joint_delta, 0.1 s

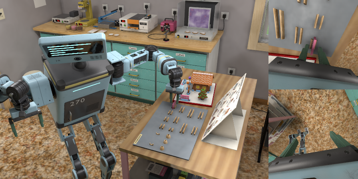R joints 34 115 16 127 123 -92 40, 328 -375 261, 0 0 -100, 0 -100 0, 110. L joints 111 106 -91 118 -91 83 -46, 307 544 54, 0 -1 -100, -85 -52 0, 32. Torso joints 401. Base. Camera 1457 -499 1012, -74 47 -49, 56 83 -4

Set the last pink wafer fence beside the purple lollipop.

L488498486498491474501500 B500500500
